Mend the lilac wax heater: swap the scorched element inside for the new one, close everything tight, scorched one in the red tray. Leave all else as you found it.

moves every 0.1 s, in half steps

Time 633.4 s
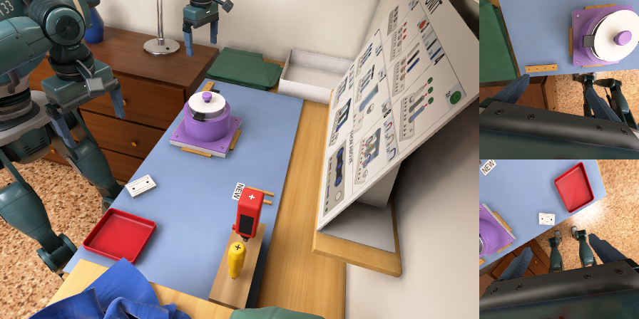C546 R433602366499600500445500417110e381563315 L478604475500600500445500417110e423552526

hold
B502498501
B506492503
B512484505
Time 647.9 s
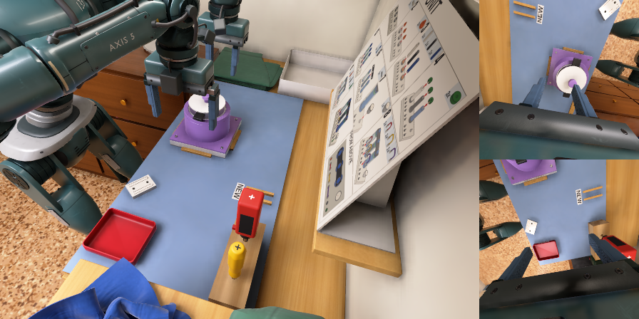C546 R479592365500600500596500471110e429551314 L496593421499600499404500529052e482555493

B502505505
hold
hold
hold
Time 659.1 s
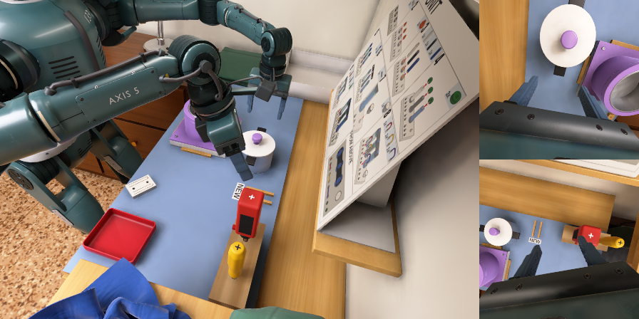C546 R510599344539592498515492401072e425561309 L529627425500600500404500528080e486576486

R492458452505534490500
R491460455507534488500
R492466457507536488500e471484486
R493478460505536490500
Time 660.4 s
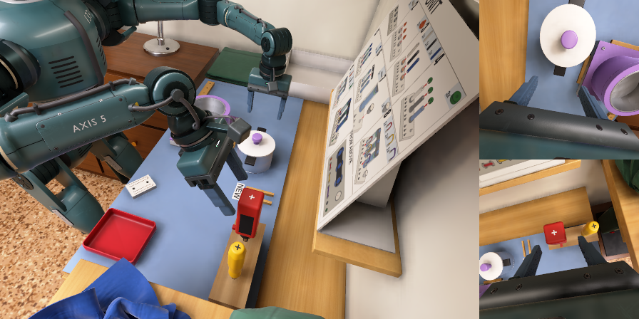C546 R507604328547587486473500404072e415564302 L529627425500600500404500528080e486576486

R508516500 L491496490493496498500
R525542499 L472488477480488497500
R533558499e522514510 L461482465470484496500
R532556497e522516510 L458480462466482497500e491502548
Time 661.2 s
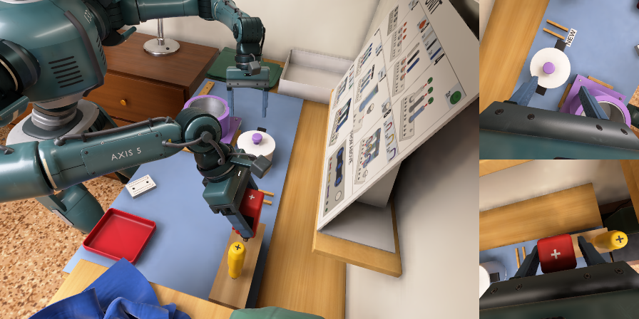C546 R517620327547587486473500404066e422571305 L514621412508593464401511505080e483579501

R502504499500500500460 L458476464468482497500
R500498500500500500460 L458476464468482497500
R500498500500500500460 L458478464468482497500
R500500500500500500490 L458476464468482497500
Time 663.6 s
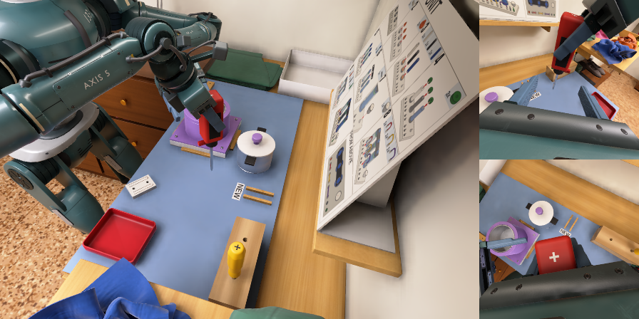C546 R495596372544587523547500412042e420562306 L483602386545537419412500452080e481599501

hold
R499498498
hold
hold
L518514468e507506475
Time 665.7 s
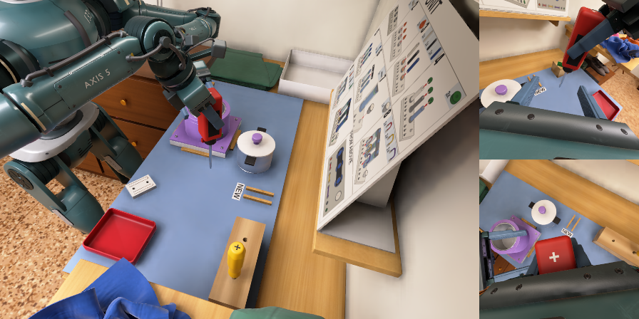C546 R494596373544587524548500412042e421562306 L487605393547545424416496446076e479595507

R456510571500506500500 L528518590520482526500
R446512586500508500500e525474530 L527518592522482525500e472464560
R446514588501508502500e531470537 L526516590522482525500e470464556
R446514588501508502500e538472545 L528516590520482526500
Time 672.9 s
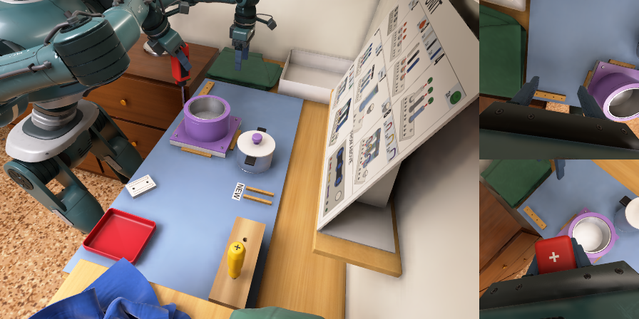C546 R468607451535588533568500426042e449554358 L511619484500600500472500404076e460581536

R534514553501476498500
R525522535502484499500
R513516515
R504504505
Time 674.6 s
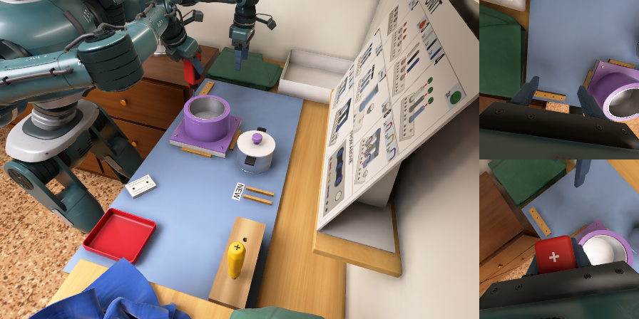C546 R474615460531587538576500435042e452561365 L511619484500600500472500404076e460581536

hold
hold
hold
hold
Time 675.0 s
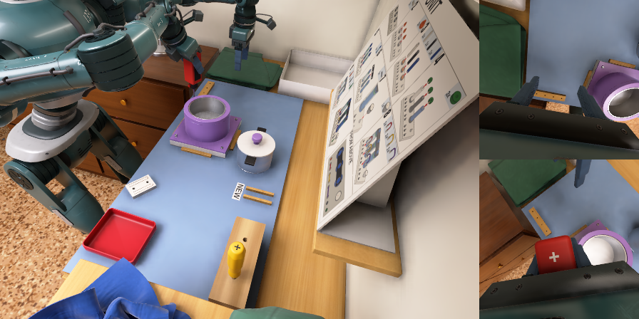C546 R474615460531587538576500435042e452561365 L511619484500600500472500404076e460581536

hold
hold
hold
hold
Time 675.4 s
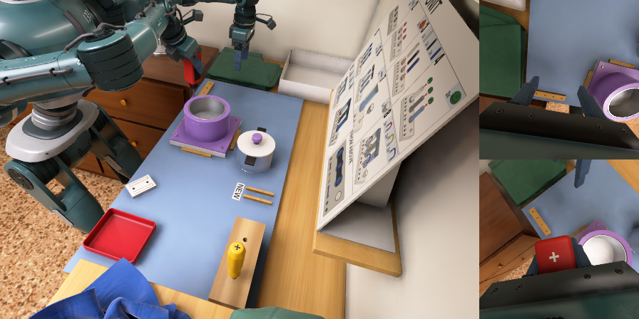C546 R474615460532587538576500435042e452561365 L511619484500600500472500404076e460581536

R502520501
hold
hold
hold
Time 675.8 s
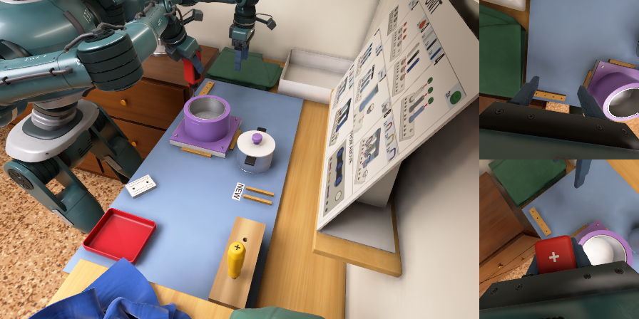C546 R474615460532587538576500435042e452561365 L511619484500600500472500404076e460581536

hold
hold
R502520501
R502518501
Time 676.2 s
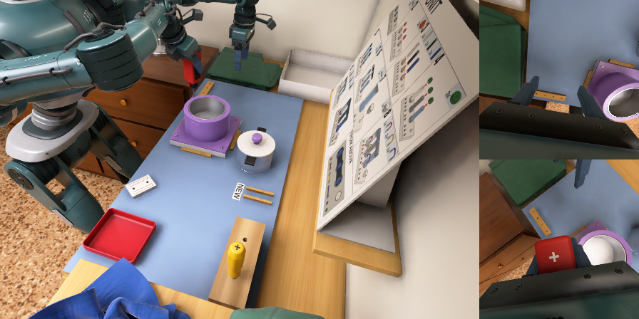C546 R474614460532587538576500435042e452561364 L511619484500600500472500404076e460581536

hold
R502518501
hold
hold
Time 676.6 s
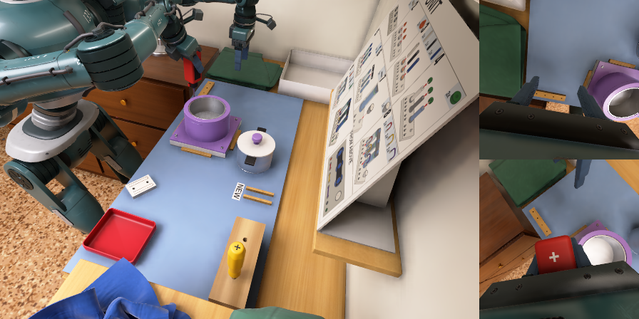C546 R474614460532587538576500435042e452561365 L511619484500600500472500404076e460581536

hold
R502518501
hold
hold
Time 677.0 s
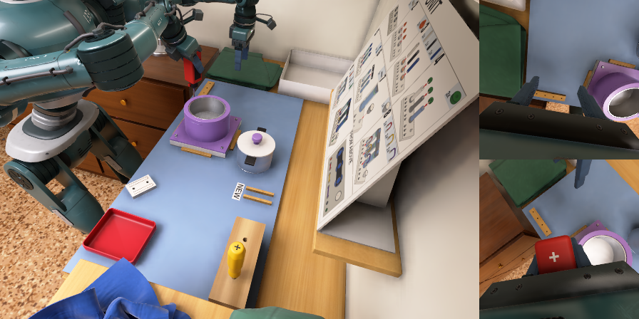C546 R474614460532587538576500435042e452561365 L511619484500600500472500404076e460581536

hold
hold
hold
hold
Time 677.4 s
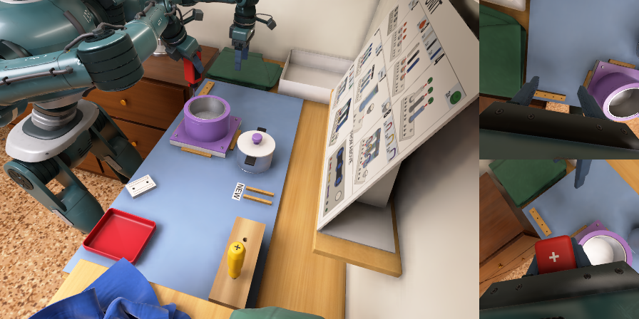C546 R474614460532587538576500435042e452561365 L511619484500600500472500404076e460581536

R502508499
R499496498
R499476498
R506458498500498500500
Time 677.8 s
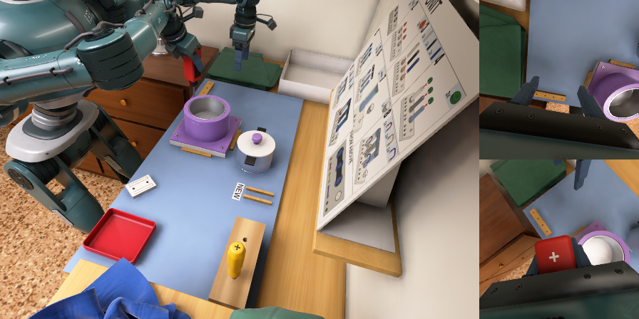C546 R475611459531587538576500436042e452560364 L511620484500600500472500404076e460581536

R542464502500494500500
R580480504500492500500
R599490498500490500500
R600490486499488498500e505520511
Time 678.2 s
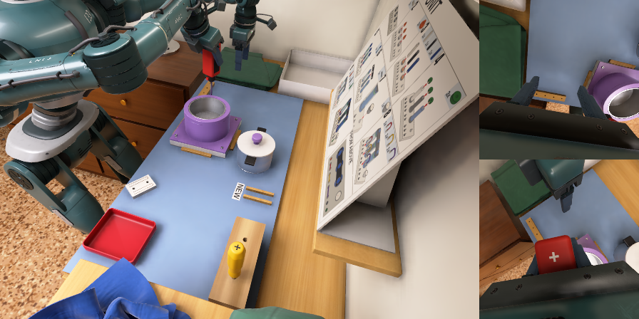C546 R492607459528587540581501441042e453563366 L511619484500600500472500404076e460581536

R593494467499488498500e504520499
R584502453499490498500e505526490
R568514455500492500500e505528490 L500500500
R548522465500494500500e504522493
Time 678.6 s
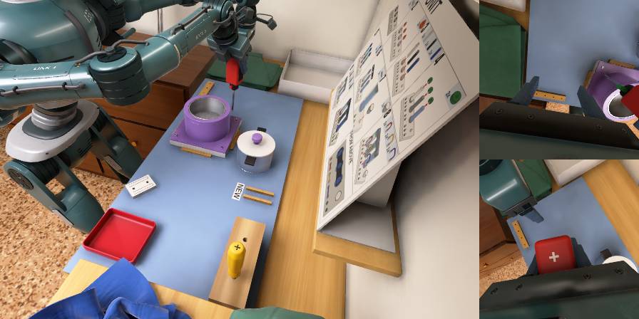C546 R508609451525587542585501447042e454568365 L511619484500600500472500404076e460581536

R522516483e500510494
hold
R500498500
hold
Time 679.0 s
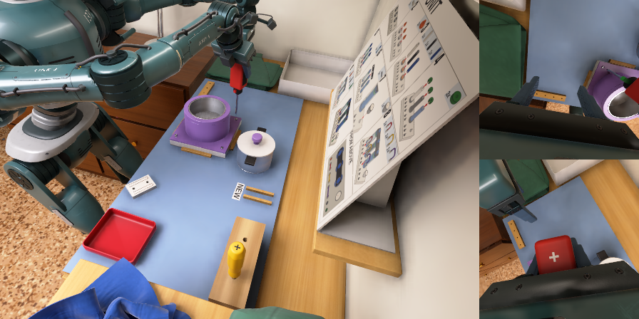C546 R510610449525587542585500448042e454570365 L511619484500600500472500404076e460581536

hold
R501510502
R501518504
R501520504
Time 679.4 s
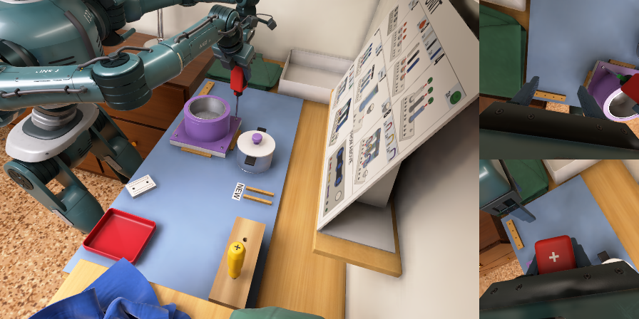C546 R510613450525587542585500448042e454571365 L511619484500600500472500404076e460581536

R499518502
R501520502
R503518503
R503518503
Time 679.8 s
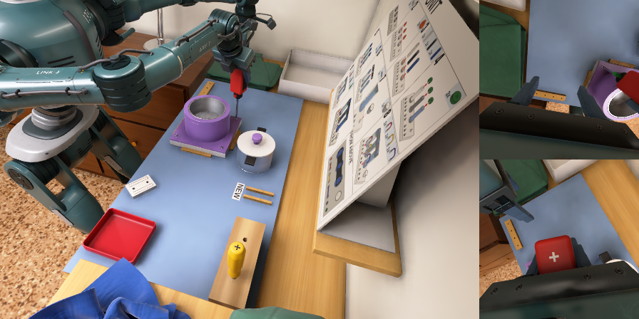C546 R510615450525587541585500448042e454572366 L511619484500600500472500404076e460581536

hold
hold
hold
hold
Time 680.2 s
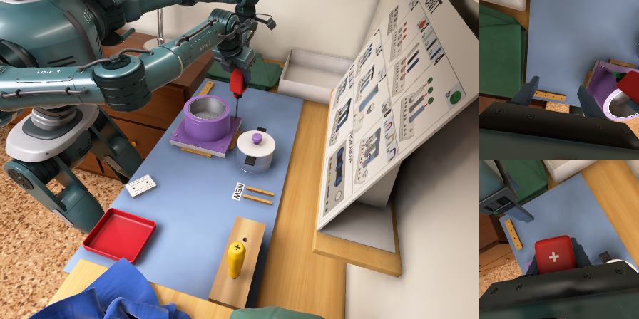C546 R510615450525588541585500448042e454572366 L511619484500600500472500404076e460581536

hold
hold
hold
hold
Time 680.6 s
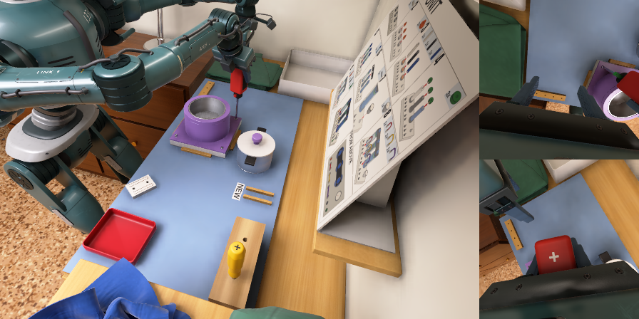C546 R510615450525588541585500448042e454572366 L511619484500600500472500404076e460581536

hold
hold
hold
hold
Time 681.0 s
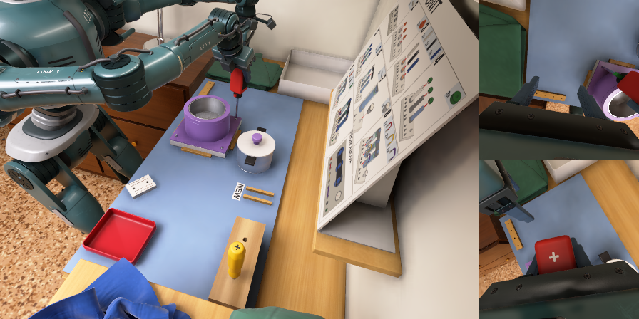C546 R510614450525587541585500448042e454572366 L511619484500600500472500404076e460581536

hold
hold
hold
hold
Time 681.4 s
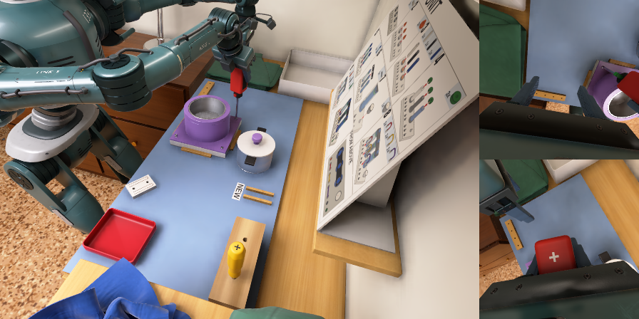C546 R510614450525587541585500448042e454572366 L511619484500600500472500404076e460581536

R502520501
hold
R503518503
hold
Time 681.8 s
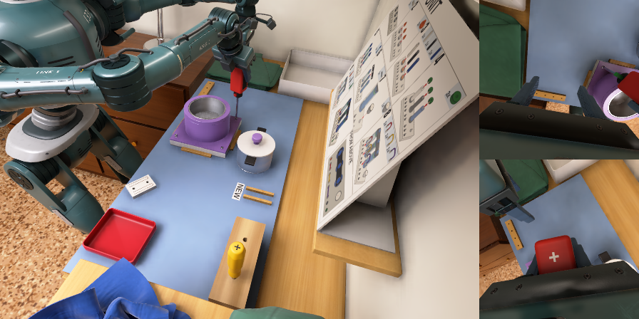C546 R510614450525587541585500448042e454572366 L511619484500600500472500404076e460581536

hold
hold
hold
R501520502
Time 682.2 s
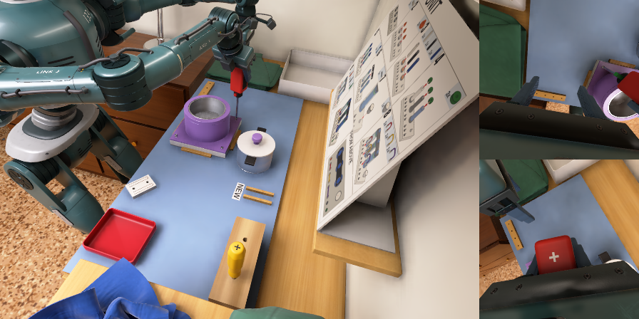C546 R510614450525587541585500448042e454572366 L511619484500600500472500404076e460581536

R501518502
hold
hold
hold
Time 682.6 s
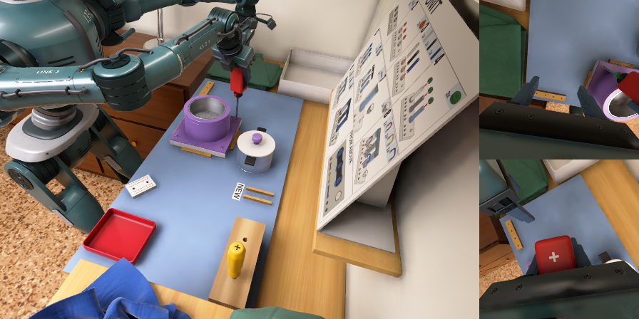C546 R510614450526587541585500448042e454572366 L511619484500600500472500404076e460581536

hold
hold
hold
hold
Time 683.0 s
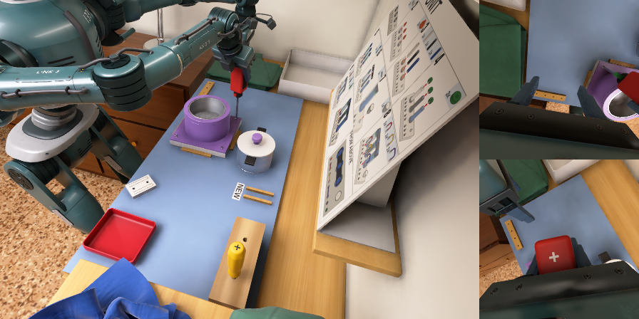C546 R510614450526587541585500448042e454572366 L511619484500600500472500404076e460581536

hold
hold
hold
hold
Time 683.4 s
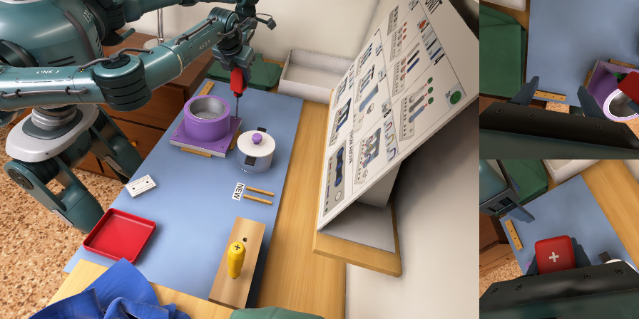C546 R510614450526587541585500448042e454572366 L511619484500600500472500404076e460581536

hold
R500508500
R499496498
R499476498
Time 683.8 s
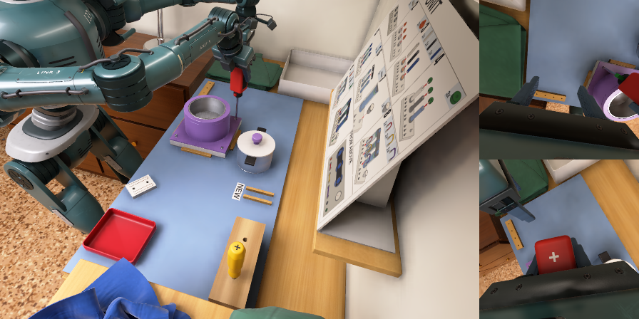C546 R510613450525587541585500448042e454572366 L511620484500600500472500404076e460581536

R500458494502502499500
R502464470500514500500
R504482443500526500500e492474450
R506492427500532500500e488476437
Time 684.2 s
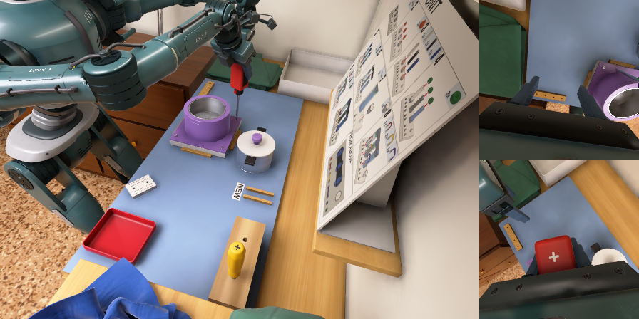C546 R511608442531587538578500437042e453567360 L511620484500600500472500404076e460581536

R504492426500532500500e487480439
R497494432500532500500e486480446
R489496434500532500500e482478445
R481496435500532500500
